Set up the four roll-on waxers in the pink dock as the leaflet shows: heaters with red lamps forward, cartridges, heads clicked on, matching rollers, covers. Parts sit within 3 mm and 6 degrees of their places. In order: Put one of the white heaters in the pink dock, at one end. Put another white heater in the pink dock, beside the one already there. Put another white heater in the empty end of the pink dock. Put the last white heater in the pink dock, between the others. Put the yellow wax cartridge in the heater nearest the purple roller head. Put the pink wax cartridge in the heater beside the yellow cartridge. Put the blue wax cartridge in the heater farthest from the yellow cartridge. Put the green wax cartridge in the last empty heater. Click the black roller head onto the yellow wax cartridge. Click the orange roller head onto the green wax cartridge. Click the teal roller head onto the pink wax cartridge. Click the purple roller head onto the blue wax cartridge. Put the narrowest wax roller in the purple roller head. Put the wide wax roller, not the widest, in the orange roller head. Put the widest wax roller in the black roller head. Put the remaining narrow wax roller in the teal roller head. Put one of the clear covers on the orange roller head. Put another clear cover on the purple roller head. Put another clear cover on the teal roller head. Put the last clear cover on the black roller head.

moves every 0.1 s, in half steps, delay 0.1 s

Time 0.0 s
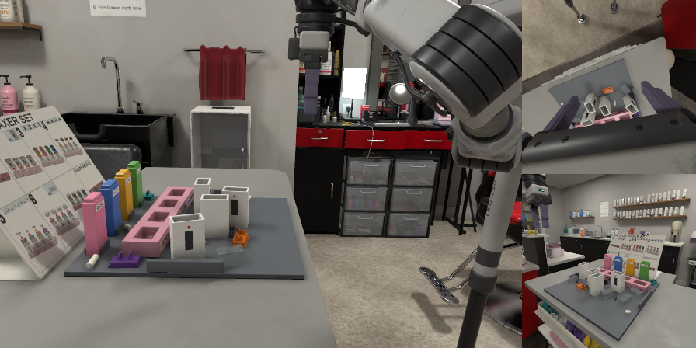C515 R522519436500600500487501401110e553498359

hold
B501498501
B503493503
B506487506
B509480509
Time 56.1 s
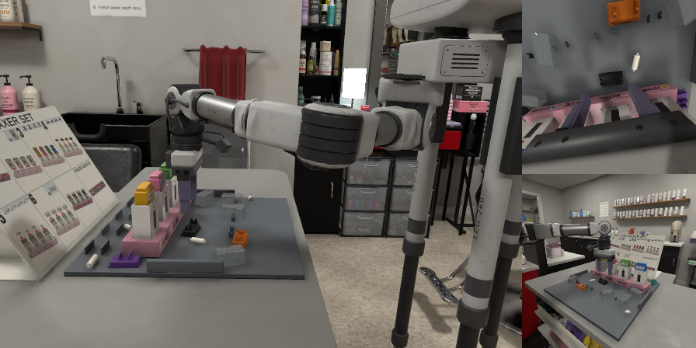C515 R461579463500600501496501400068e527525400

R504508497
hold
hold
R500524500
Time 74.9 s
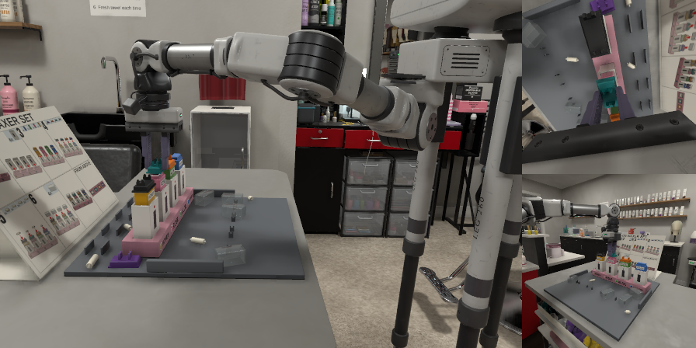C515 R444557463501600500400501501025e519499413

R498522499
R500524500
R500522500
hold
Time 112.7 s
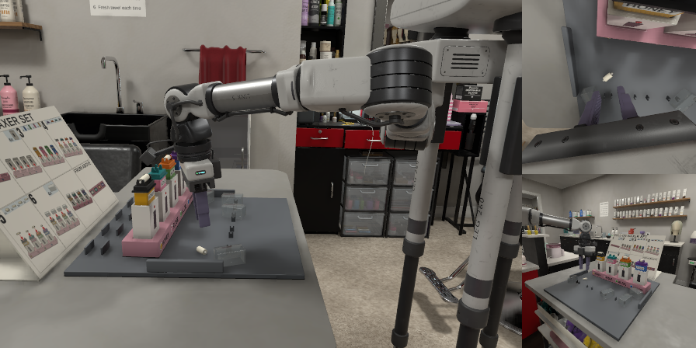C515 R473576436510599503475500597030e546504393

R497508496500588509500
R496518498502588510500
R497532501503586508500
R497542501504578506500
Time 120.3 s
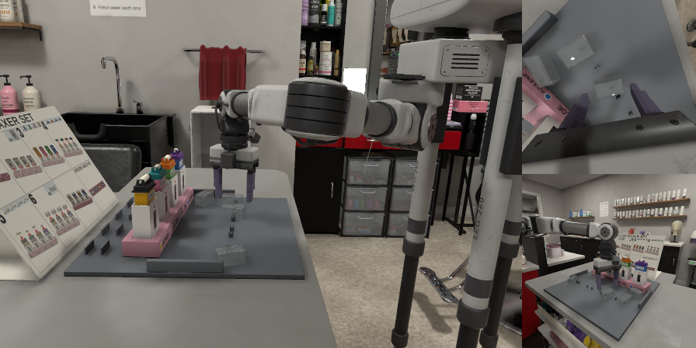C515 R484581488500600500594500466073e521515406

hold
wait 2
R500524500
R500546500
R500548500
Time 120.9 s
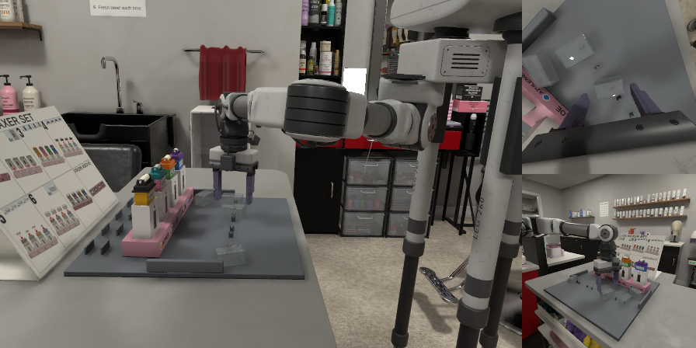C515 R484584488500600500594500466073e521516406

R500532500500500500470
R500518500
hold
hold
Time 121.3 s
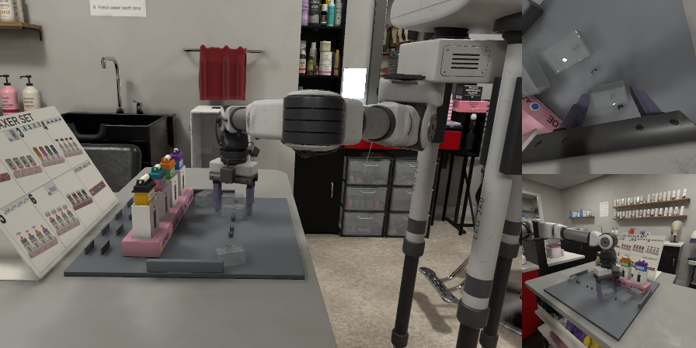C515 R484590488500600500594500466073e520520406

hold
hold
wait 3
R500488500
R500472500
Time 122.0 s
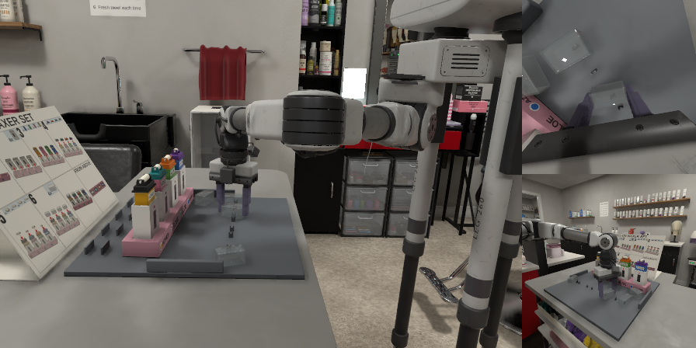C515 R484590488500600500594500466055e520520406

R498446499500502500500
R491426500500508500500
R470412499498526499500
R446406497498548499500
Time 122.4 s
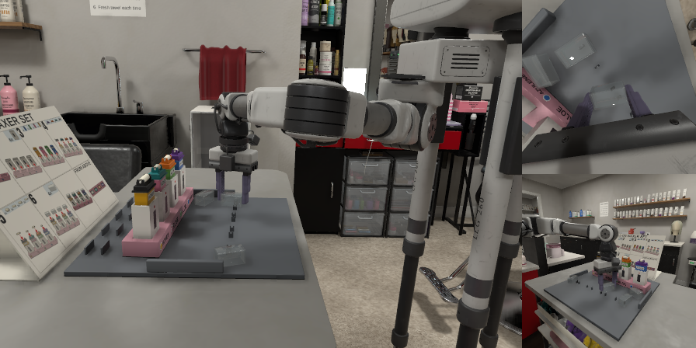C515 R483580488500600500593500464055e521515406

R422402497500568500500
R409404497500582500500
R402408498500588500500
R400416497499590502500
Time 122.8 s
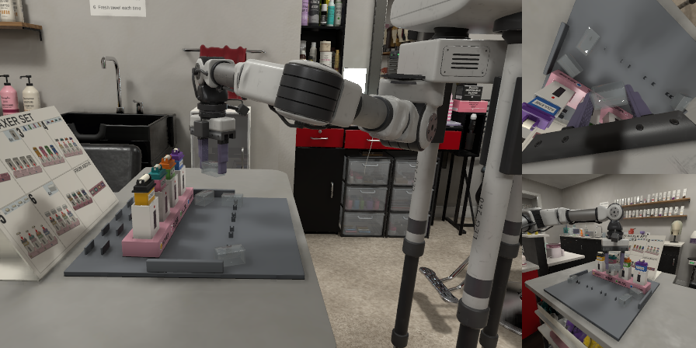C515 R469561487501600500569500428055e517509411

R402442496499586502500
R411470496499580502500
R433498497499560502500
R454510499499538502500
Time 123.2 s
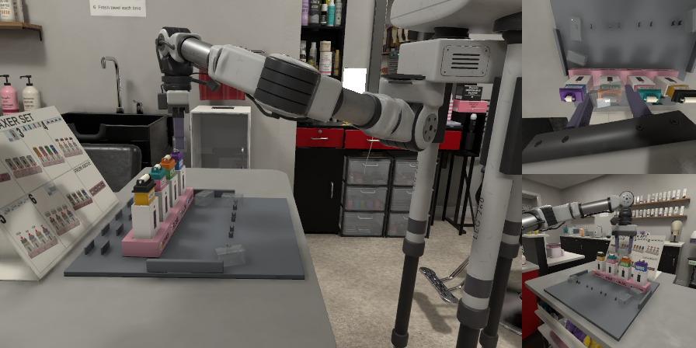C515 R449548486501600500516500401055e509508421

R478510499499518502500
R492504498
R500502500500502500500
hold
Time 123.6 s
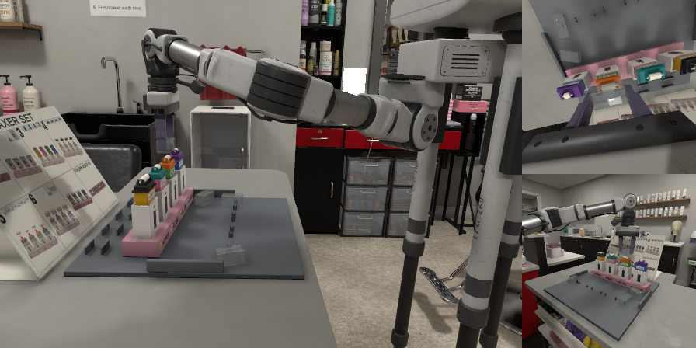C515 R443549486500600500498500400055e507509424

hold
hold
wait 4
R500510500
R499522502500498500500
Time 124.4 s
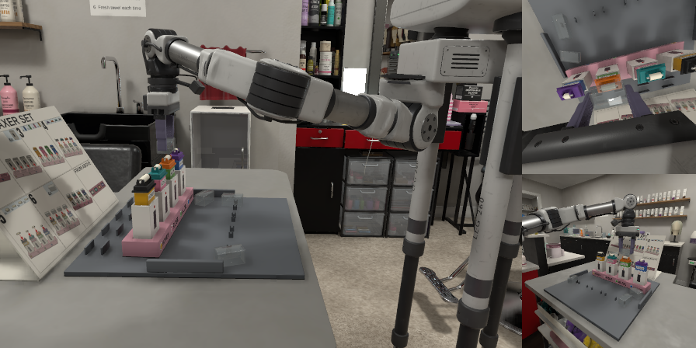C515 R443550486501600500498500400055e507509424

R499528502
R500528500
R501524498
R501520498
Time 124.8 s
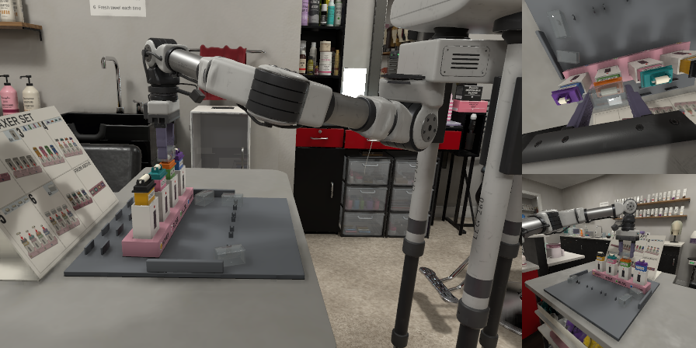C515 R444555486501600499499499400055e507511424

R500516500
R500514500500500500514
R500508500500500500510
R500502500
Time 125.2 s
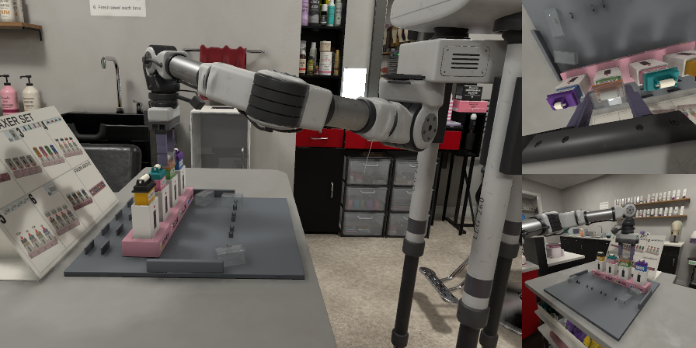C515 R444558486501600500499500400055e507513423

hold
hold
hold
hold
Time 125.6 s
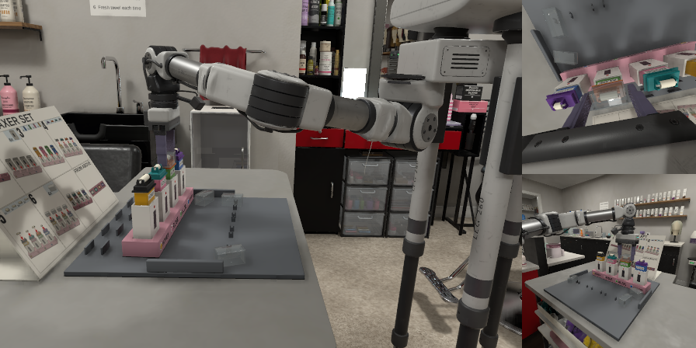C515 R444558486501600500499500400065e507513423

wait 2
R500478500
R500458500
R503446504500502500500
R508450511500504500497e505464509
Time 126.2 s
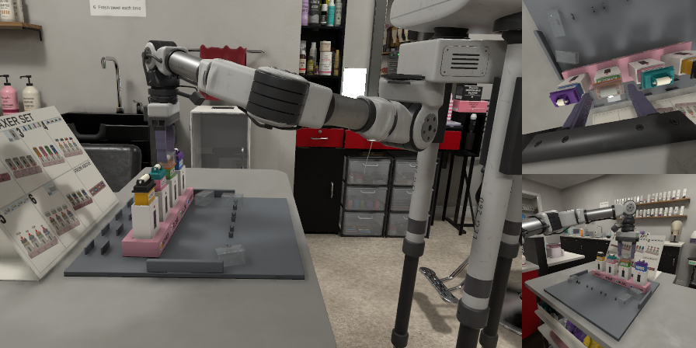C515 R443554486501600500499500400065e507511424

R526468530500512500507e502470510
R546490552500522500500
R568516578500532500500
R578540589500536500500
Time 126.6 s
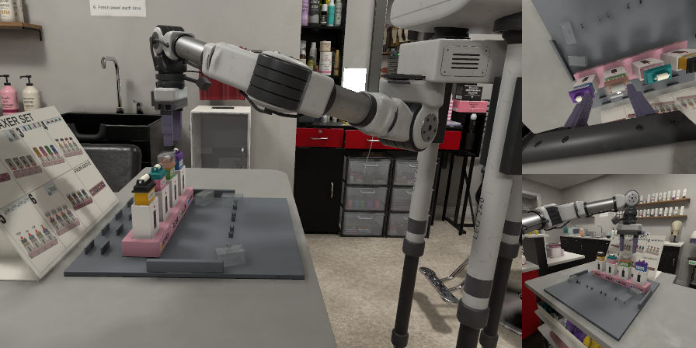C515 R448547492500600500490500400062e507506425

R574574583500534500500
R559604567501528498500
R538622542501518498500
R517618521
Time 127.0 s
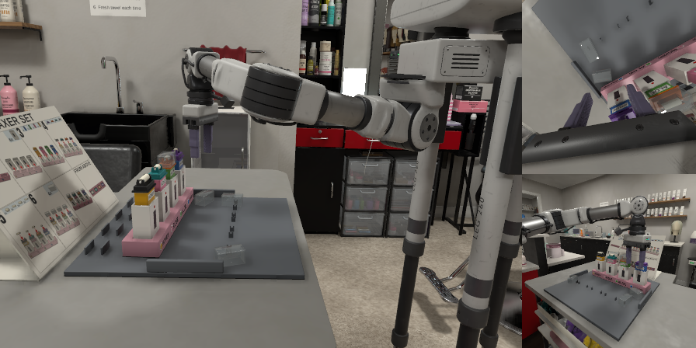C515 R462561509500600499467499405062e503512429

R506590507
R502558501
R500526500
R500508500
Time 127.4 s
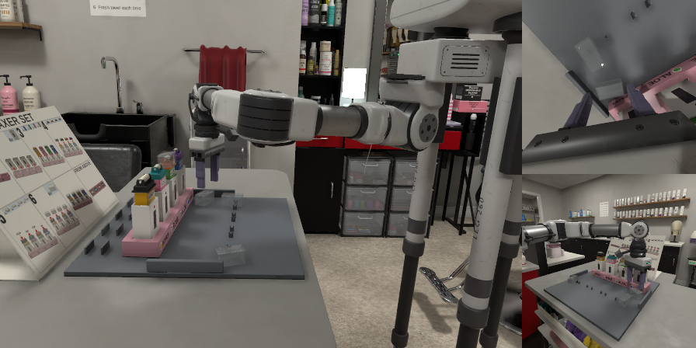C515 R465580511501600499464500407062e502522429

R500500500
hold
hold
hold
R500524500500502500500
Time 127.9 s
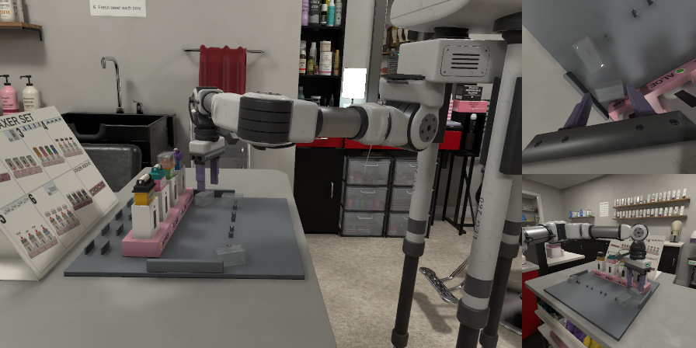C515 R465581511500600499464500407062e502522429

R500544500
R500548500
R500532500500500500481
R500518500
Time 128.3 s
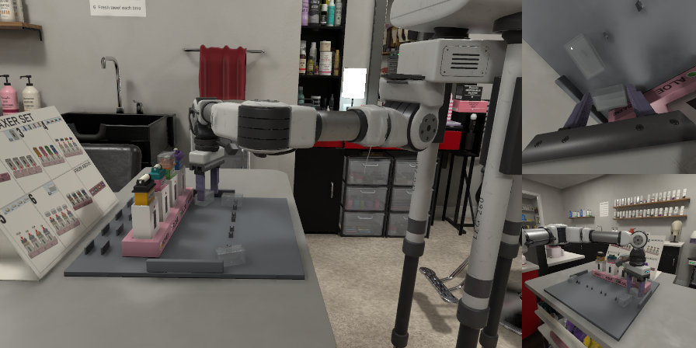C515 R465589511501600499463500407062e502525429

R500508500
hold
hold
hold
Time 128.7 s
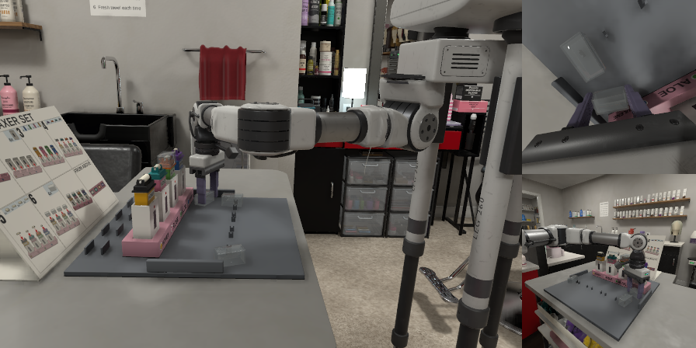C515 R465591511500600499463500407055e502527429

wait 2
R500484500
R500466500
R500434500
R500408500
R500388500
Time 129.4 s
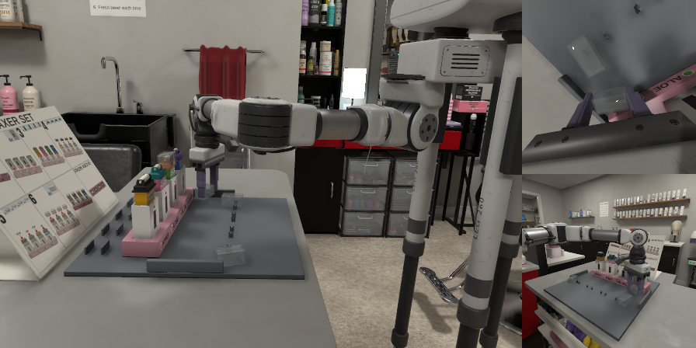C515 R465584511500600499463500407055e502523429

R500382500
R500384500
R494396499500498500500
R465426495500480500500
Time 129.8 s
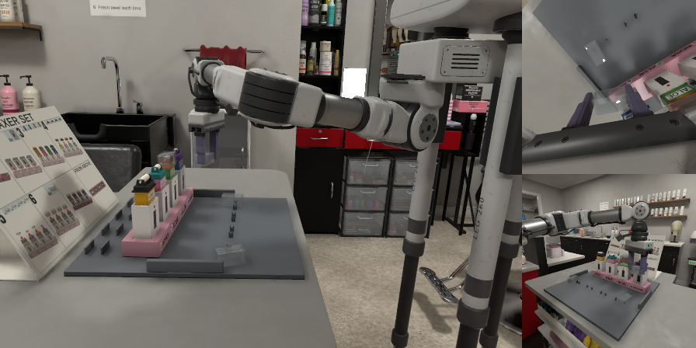C515 R465560511500600500464500407055e503511430

R434456491500462500500
R415482489500452500500
R417496488499454502500
R447502491499470502500
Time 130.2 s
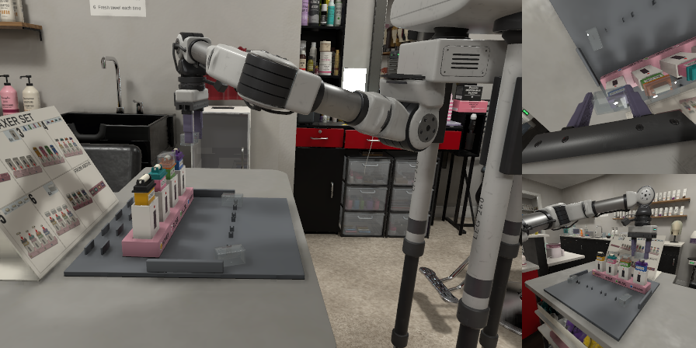C515 R454549510501600500485500401055e502506435

hold
hold
hold
R499512502
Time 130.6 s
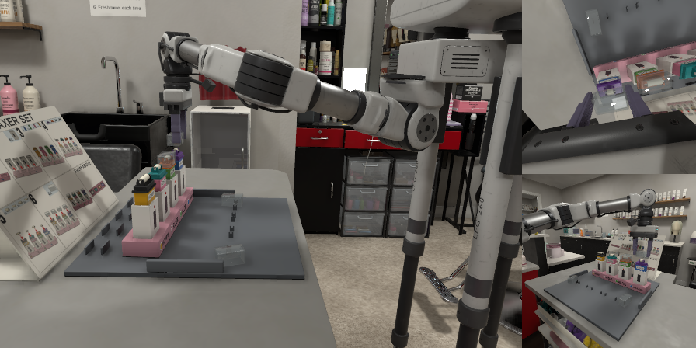C515 R447549508500600499498499400055e501505437

R499522502501500498500
R500530500
R500528500
R500524500
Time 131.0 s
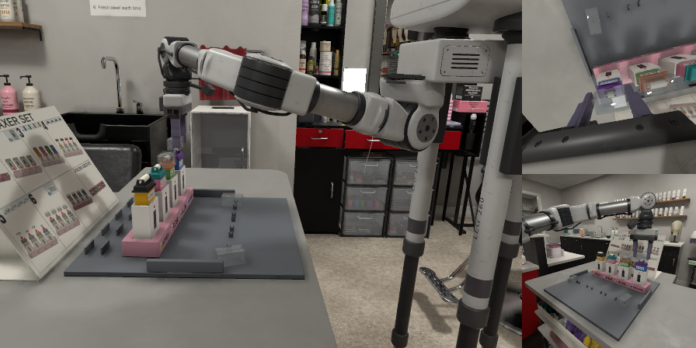C515 R447553508501600500498500400055e501507437

R500520500
R500516500
R500514500500500500514
R500508500500500500510
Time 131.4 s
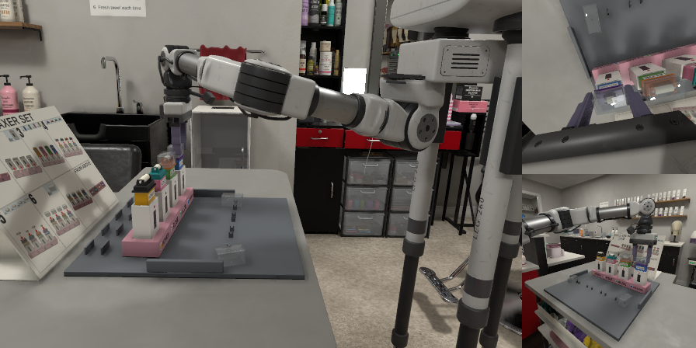C515 R447557508501600500498500400055e500509436

R500502500
hold
hold
hold
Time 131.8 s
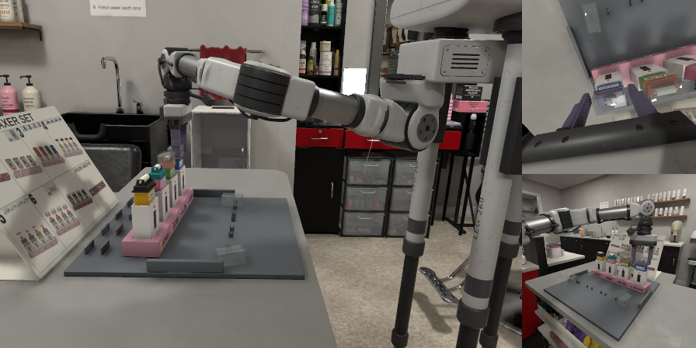C515 R447558508501600500498500400065e500510436

hold
hold
R503466499
R509436500
R527444499
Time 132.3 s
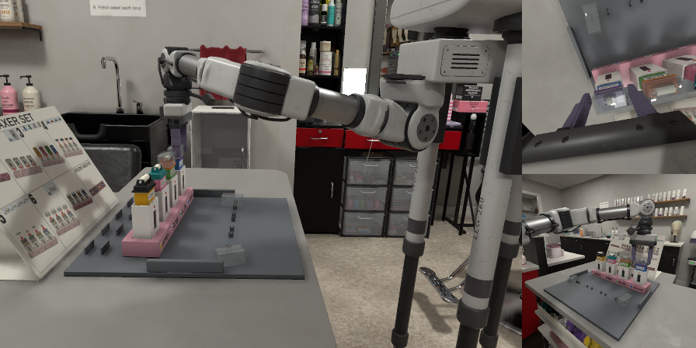C515 R447556508501600500498500400065e500509436

R546482501500502500478
R564516499500504500500
R579538501500504500500
R585570502500504500500
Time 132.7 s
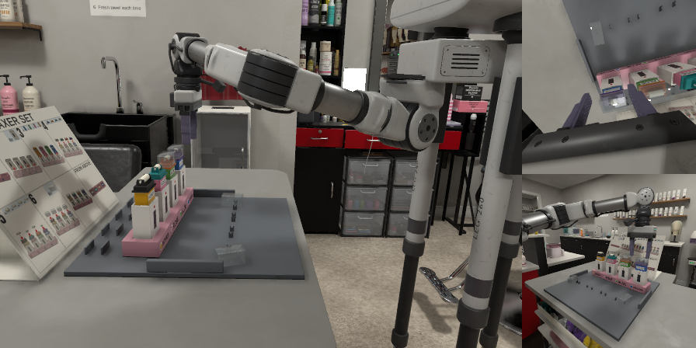C515 R455550509500600500496500400065e503505433

R585598502501506498500
R581614500501506498500
R575612500
R559586501500502500500
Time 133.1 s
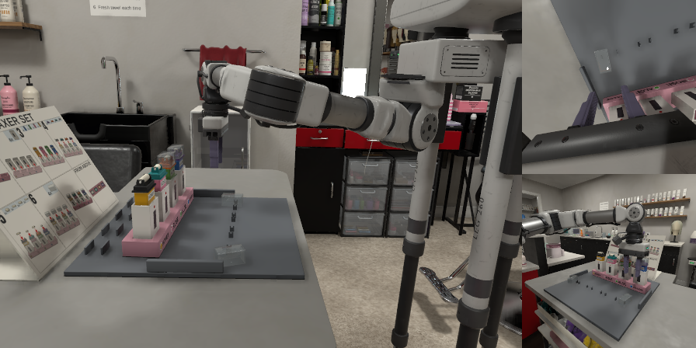C515 R473568509500600500493500400043e506513425

R539554502
R517526501
hold
hold
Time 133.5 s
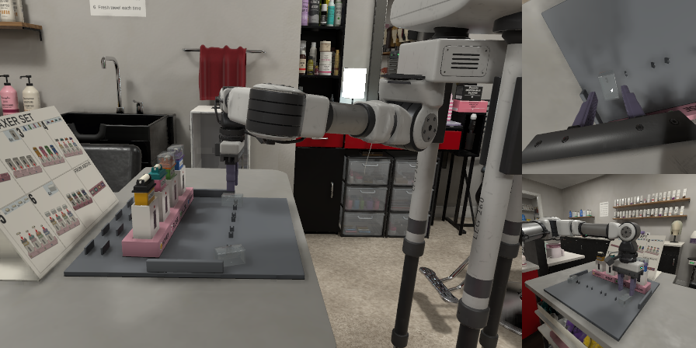C515 R482581510500600500492500400043e506519423

hold
hold
R500524500
R500546500
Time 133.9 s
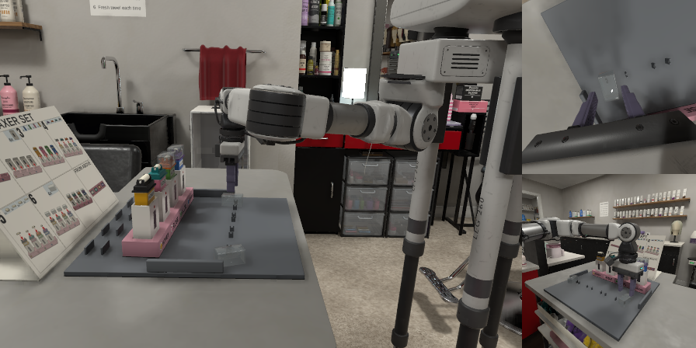C515 R481581510500600500492500400043e506519423

R500548500
R500532500500500500476
R500516500
R500508500
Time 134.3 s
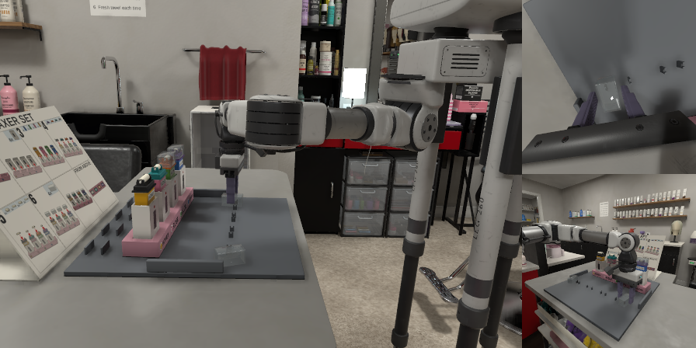C515 R482590510500600500492500400043e506523423

hold
hold
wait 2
R500490500
R500478500
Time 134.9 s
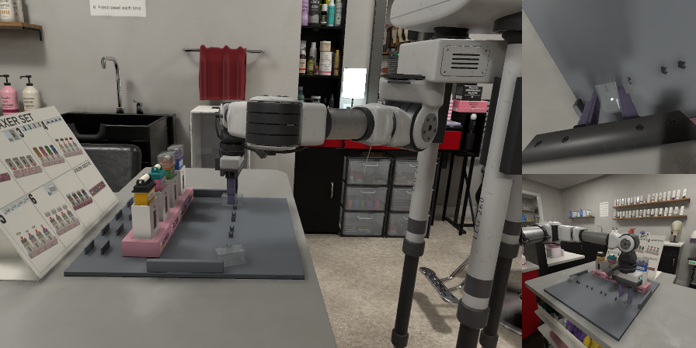C515 R482590510500600500492500400031e506523423

R499458497500498500500
R494440493500492500500
R480428477500476500500
R466424460498460499500
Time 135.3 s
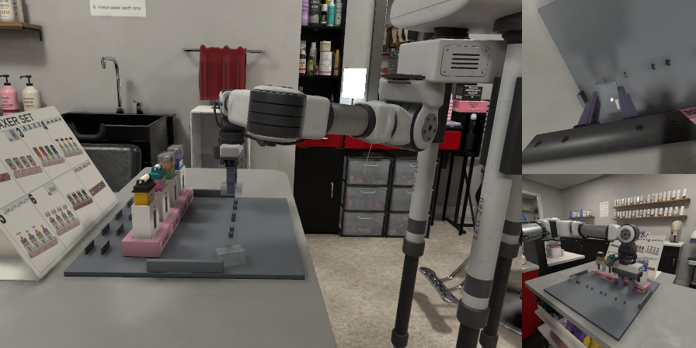C515 R481581509500600500496500400031e506519422

R452422442499442497500e526466472
R441422433500430500500
R435422426500424500500
R435422426500424500500
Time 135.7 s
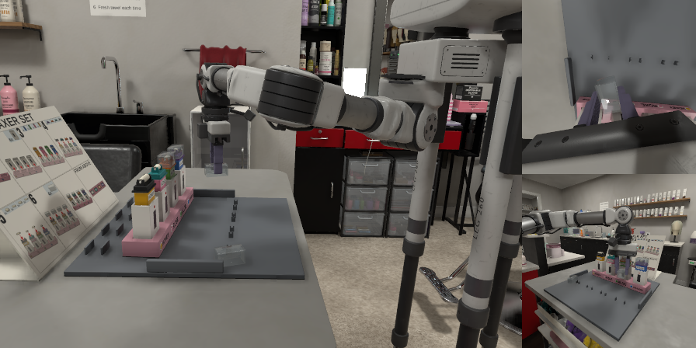C515 R470565496500600500538500407031e512511417

R435424426500422500500
R436432424498422499500
R435448426500424500500
R437468427499424502500
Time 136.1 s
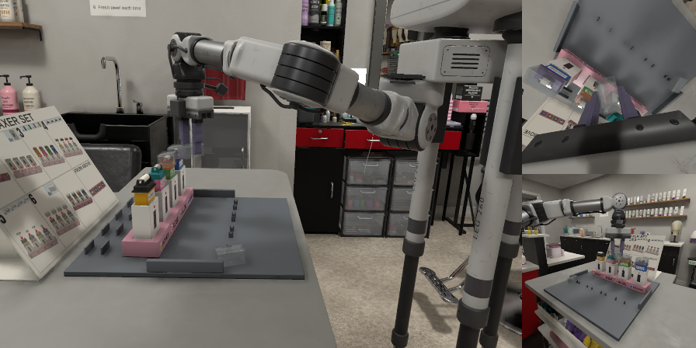C515 R457550481501600500581499441031e517503414

R439490427499426502500
R444506434497432501500
R457514451500450500500
R472512469500468500500
